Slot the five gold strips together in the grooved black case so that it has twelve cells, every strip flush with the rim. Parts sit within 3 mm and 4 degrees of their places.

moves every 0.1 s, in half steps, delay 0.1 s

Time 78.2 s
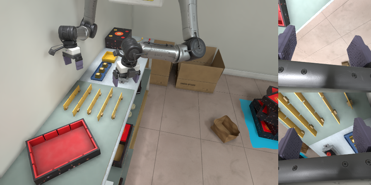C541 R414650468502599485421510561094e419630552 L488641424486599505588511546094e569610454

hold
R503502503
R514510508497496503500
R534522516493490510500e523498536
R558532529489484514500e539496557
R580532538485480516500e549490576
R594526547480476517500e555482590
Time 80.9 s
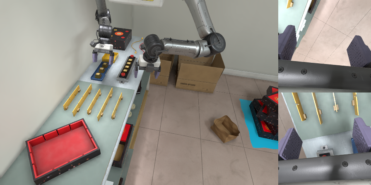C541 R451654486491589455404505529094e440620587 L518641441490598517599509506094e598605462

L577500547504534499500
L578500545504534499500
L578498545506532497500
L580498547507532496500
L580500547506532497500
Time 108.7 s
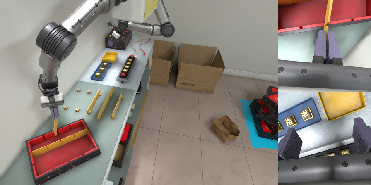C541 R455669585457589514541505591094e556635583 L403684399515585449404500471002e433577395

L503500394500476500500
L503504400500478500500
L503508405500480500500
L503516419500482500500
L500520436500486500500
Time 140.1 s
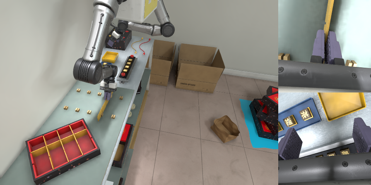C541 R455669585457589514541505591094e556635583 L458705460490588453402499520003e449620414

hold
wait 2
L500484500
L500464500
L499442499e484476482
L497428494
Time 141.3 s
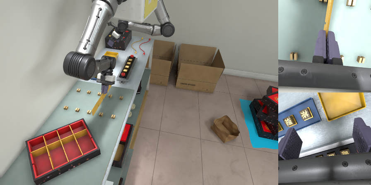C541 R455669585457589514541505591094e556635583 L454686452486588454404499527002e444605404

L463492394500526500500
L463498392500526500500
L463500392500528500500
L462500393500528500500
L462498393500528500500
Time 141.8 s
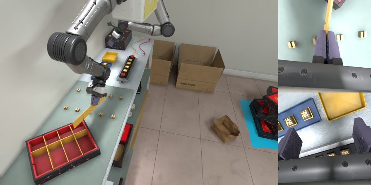C541 R455669585457589514541505591094e556635583 L445684424476588459413499549002e441581393

L462498393500526500500
L462500393499526499500
L463500394500526500500
L462500396499528501500
L465502399499526501500
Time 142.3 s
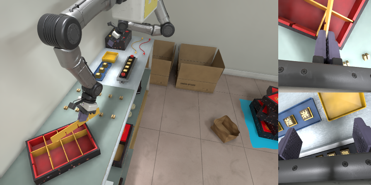C541 R455669585457589514541505591094e556635583 L435684396467588466428500569002e440565390

L466508406500524500500
L470514416500522500500
L476518430499518499500
L485520458499510499500
L494520483500504500500
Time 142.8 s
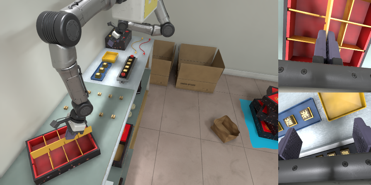C541 R455669585457589514541505591094e556635583 L426687373460588473444500583002e440564389

L499518499
L500512500
hold
hold
hold
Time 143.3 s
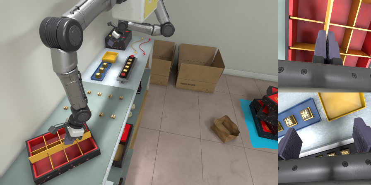C541 R455669585457589514541505591094e556635583 L426690370460588474446500584002e441568390

L501506499
L501514499
L503518500
L500518500
L500520500
L500524500
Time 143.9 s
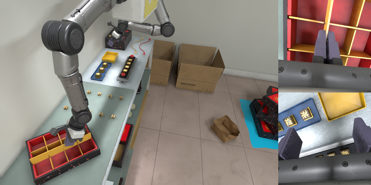C541 R455669585457589514541505591094e556635583 L426694370460588474446500584002e441572390

L500528500
L500530500
L501528501
L501526501
L500522500
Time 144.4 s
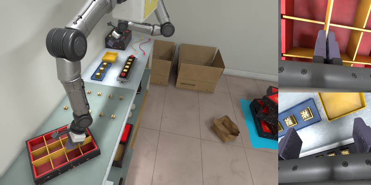C541 R455669585457589514541505591094e556635583 L426700370460588474446500584002e443578391

L500518500
L500510500
hold
hold
L500504500500500500528
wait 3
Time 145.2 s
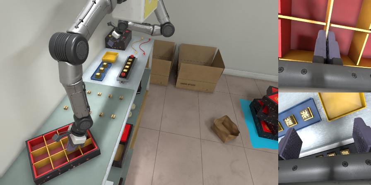C541 R455669585457589514541505591094e556635583 L426704370460588474446500584002e443582392

hold
hold
hold
hold
L500492500
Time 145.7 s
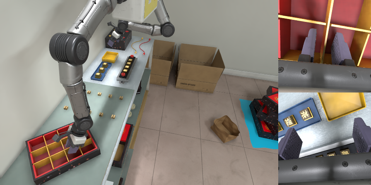C541 R455669585457589514541505591094e556635583 L426704370460588474446500584030e443582392

L500480500
L500462500
L501444499
L506428503
L514420508
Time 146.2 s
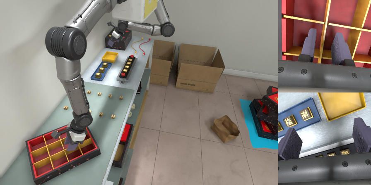C541 R455669585457589514541505591094e556635583 L426697370460588474446500584030e442575391

L521418515
L529420519
L531426519
L531432519
L527444518e497448503
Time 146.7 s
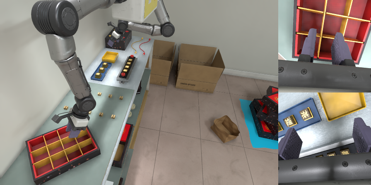C541 R455669585457589514541505591094e556635583 L432676374460588474445500584030e439554389

L520460514e504464501
L510478507
hold
L500498500
hold
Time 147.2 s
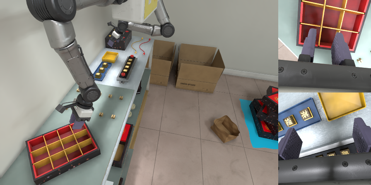C541 R455669585457589514541505591094e556635583 L436666377460588474446500584030e439546390

hold
hold
L500500500
hold
hold
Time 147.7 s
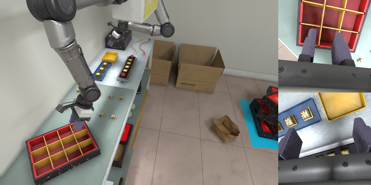C541 R455669585457589514541505591094e556635583 L436666377460588474446500584030e439546390

hold
hold
hold
hold
hold
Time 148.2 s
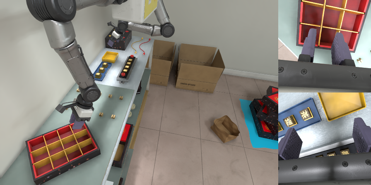C541 R455669585457589514541505591094e556635583 L436666377460588474446500584030e439546390

done
